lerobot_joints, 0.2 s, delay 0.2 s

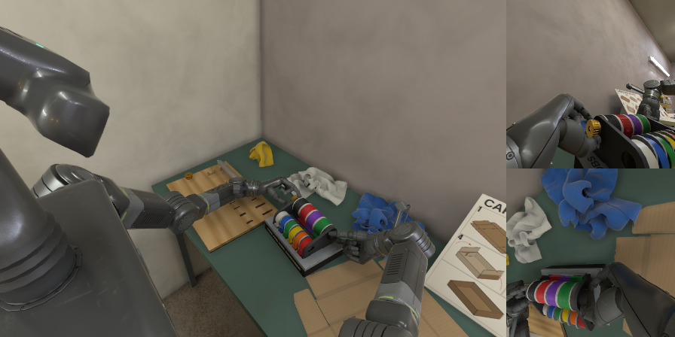R joints 57 3 -37 35 74 -79 65, 563 25 96, -40 89 -24, 41 -6 -91, 17, tips 14 24 125, 15 66 125, 6 45 63, -10 43 56, -22 42 51. L joints 35 18 2 34 119 -73 -74, 584 218 99, 23 -91 -35, -70 10 -71, 16, tips 15 -25 124, 15 -67 126, 6 -45 62, -10 -42 56, -22 -42 51. Torso joints 380. Base. Camera 71 -235 741, 48 64 -60, 79 -61 -3
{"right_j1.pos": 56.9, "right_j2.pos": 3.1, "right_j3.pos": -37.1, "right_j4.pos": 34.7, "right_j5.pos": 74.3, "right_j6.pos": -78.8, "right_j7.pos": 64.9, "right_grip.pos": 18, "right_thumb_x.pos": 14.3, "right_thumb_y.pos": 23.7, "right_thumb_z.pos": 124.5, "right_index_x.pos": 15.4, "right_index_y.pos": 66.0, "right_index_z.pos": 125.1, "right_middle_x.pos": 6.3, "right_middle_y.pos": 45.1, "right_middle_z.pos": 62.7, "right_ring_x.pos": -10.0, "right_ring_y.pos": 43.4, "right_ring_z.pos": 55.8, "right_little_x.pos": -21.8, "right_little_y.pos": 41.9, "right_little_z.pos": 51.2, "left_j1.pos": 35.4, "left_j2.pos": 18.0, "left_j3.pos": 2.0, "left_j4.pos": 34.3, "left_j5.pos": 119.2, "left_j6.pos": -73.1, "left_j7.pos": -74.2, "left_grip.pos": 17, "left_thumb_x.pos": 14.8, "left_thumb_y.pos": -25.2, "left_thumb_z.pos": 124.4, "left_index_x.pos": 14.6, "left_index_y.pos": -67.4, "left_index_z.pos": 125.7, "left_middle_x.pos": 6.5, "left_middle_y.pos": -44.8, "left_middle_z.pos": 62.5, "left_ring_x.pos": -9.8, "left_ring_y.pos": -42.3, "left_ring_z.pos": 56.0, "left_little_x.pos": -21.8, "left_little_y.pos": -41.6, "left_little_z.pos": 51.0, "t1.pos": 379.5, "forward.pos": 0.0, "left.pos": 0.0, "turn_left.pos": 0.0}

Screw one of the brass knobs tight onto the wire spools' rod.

{"right_j1.pos": 47.8, "right_j2.pos": 10.1, "right_j3.pos": -39.5, "right_j4.pos": 59.1, "right_j5.pos": 65.9, "right_j6.pos": -68.0, "right_j7.pos": 68.9, "right_grip.pos": 22, "right_thumb_x.pos": 13.8, "right_thumb_y.pos": 20.9, "right_thumb_z.pos": 124.8, "right_index_x.pos": 15.3, "right_index_y.pos": 69.4, "right_index_z.pos": 125.2, "right_middle_x.pos": 6.3, "right_middle_y.pos": 44.3, "right_middle_z.pos": 63.3, "right_ring_x.pos": -10.1, "right_ring_y.pos": 43.7, "right_ring_z.pos": 55.6, "right_little_x.pos": -21.2, "right_little_y.pos": 41.1, "right_little_z.pos": 52.0, "left_j1.pos": 32.6, "left_j2.pos": 22.7, "left_j3.pos": -6.7, "left_j4.pos": 46.5, "left_j5.pos": 114.3, "left_j6.pos": -63.0, "left_j7.pos": -50.4, "left_grip.pos": 21, "left_thumb_x.pos": 14.8, "left_thumb_y.pos": -21.7, "left_thumb_z.pos": 124.1, "left_index_x.pos": 14.4, "left_index_y.pos": -70.6, "left_index_z.pos": 125.6, "left_middle_x.pos": 6.5, "left_middle_y.pos": -44.8, "left_middle_z.pos": 62.4, "left_ring_x.pos": -9.8, "left_ring_y.pos": -42.5, "left_ring_z.pos": 55.7, "left_little_x.pos": -21.1, "left_little_y.pos": -40.7, "left_little_z.pos": 51.8, "t1.pos": 379.1, "forward.pos": 0.1, "left.pos": 0.1, "turn_left.pos": 0.0}
